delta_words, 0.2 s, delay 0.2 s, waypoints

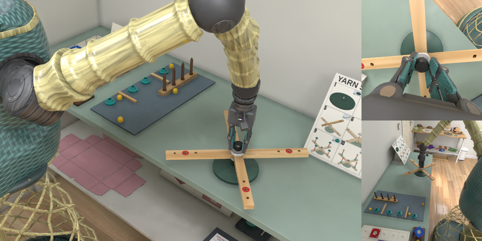R 214 992 1204, 0 100 1, -95 0 32, 31. Base. Camera 1109, 1 60 80, 100 -2 0

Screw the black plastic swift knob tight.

R left 2 near 2 cw 45 tipleft 1 close 30 B500500500
